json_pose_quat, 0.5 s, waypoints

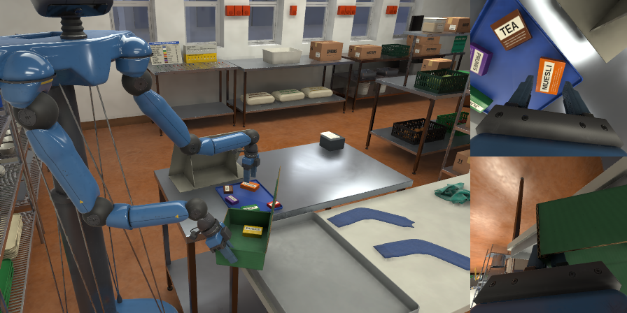R 588 34 88, 55 16 -82, -27 96 1, 13. L 391 633 66, 0 -1 -100, 9 100 -1, 59. Base. Camera 1000 -836 927, -39 82 -42, 90 43 2
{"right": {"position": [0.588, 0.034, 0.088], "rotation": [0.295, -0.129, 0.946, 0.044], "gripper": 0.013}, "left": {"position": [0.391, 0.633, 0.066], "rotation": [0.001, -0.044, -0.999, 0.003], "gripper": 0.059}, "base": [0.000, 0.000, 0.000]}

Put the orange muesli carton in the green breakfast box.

{"right": {"position": [0.588, 0.034, 0.089], "rotation": [0.296, -0.128, 0.945, 0.047], "gripper": 0.008}, "left": {"position": [0.393, 0.633, 0.020], "rotation": [0.001, -0.044, -0.999, 0.002], "gripper": 0.080}}
